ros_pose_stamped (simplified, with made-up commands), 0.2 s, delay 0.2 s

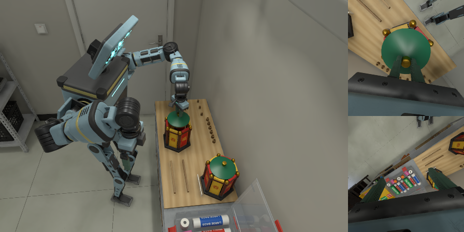R 379 -453 592, 0 0 -100, 0 100 0, 110. L 439 91 285, 0 0 -100, -78 63 0, 23. Base. Camera 605 -877 1273, -14 68 -72, 97 24 4
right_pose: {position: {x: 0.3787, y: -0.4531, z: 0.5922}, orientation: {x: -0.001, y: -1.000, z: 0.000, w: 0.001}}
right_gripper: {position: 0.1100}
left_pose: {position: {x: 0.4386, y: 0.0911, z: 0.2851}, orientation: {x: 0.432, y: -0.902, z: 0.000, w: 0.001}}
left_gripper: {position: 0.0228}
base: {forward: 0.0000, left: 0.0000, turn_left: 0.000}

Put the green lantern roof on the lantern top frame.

right_pose: {position: {x: 0.3785, y: -0.4529, z: 0.5924}, orientation: {x: -0.001, y: -1.000, z: 0.000, w: 0.001}}
left_pose: {position: {x: 0.4386, y: 0.0912, z: 0.2561}, orientation: {x: 0.431, y: -0.902, z: 0.000, w: 0.000}}
left_gripper: {position: 0.0000}
base: {forward: 0.0001, left: -0.0001, turn_left: 0.000}
